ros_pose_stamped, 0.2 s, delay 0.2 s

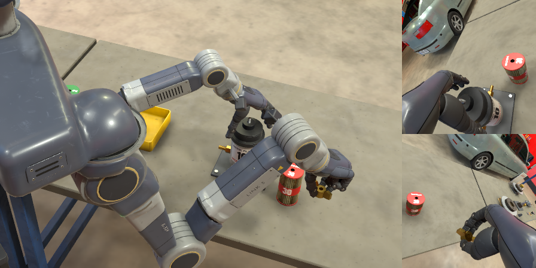R 531 -287 243, 0 0 -100, 99 -12 0, 14, tips 16 32 124, 24 60 125, 7 61 125, -10 43 56, -22 42 51. L 611 17 151, 0 0 -100, -98 22 0, 96, tips 16 11 124, 21 -103 125, 4 -104 125, -13 -104 122, -28 -103 103. Base. Camera -201 -782 1145, 47 57 -67, 79 -61 4
right_pose: {position: {x: 0.5311, y: -0.2868, z: 0.2435}, orientation: {x: -0.747, y: -0.665, z: -0.001, w: 0.000}}
right_gripper: {position: 0.0136}
right_thumb: {thumb_x: 0.0157, thumb_y: 0.0319, thumb_z: 0.1242}
right_index: {index_x: 0.0241, index_y: 0.0597, index_z: 0.1251}
right_middle: {middle_x: 0.0068, middle_y: 0.0614, middle_z: 0.1252}
right_ring: {ring_x: -0.0098, ring_y: 0.0435, ring_z: 0.0556}
right_little: {little_x: -0.0217, little_y: 0.0417, little_z: 0.0509}
left_pose: {position: {x: 0.6107, y: 0.0171, z: 0.1509}, orientation: {x: -0.624, y: 0.781, z: 0.002, w: 0.001}}
left_gripper: {position: 0.0960}
left_thumb: {thumb_x: 0.0155, thumb_y: 0.0105, thumb_z: 0.1235}
left_index: {index_x: 0.0210, index_y: -0.1029, index_z: 0.1252}
left_middle: {middle_x: 0.0035, middle_y: -0.1044, middle_z: 0.1253}
left_ring: {ring_x: -0.0129, ring_y: -0.1036, ring_z: 0.1217}
left_little: {little_x: -0.0280, little_y: -0.1027, little_z: 0.1032}
base: {forward: 0.0000, left: 0.0000, turn_left: 0.000}

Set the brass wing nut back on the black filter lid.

right_pose: {position: {x: 0.5311, y: -0.2867, z: 0.2436}, orientation: {x: -0.747, y: -0.665, z: -0.001, w: 0.000}}
right_gripper: {position: 0.0000}
right_thumb: {thumb_x: 0.0161, thumb_y: 0.0429, thumb_z: 0.1212}
right_index: {index_x: 0.0227, index_y: 0.0555, index_z: 0.1239}
right_middle: {middle_x: 0.0059, middle_y: 0.0551, middle_z: 0.1225}
right_ring: {ring_x: -0.0099, ring_y: 0.0437, ring_z: 0.0554}
right_little: {little_x: -0.0211, little_y: 0.0413, little_z: 0.0514}
left_pose: {position: {x: 0.6100, y: 0.0174, z: 0.1762}, orientation: {x: -0.624, y: 0.781, z: 0.002, w: 0.001}}
left_thumb: {thumb_x: 0.0156, thumb_y: 0.0105, thumb_z: 0.1235}
left_index: {index_x: 0.0210, index_y: -0.1038, index_z: 0.1254}
left_middle: {middle_x: 0.0036, middle_y: -0.1047, middle_z: 0.1253}
left_ring: {ring_x: -0.0129, ring_y: -0.1049, ring_z: 0.1217}
left_little: {little_x: -0.0280, little_y: -0.1036, little_z: 0.1030}
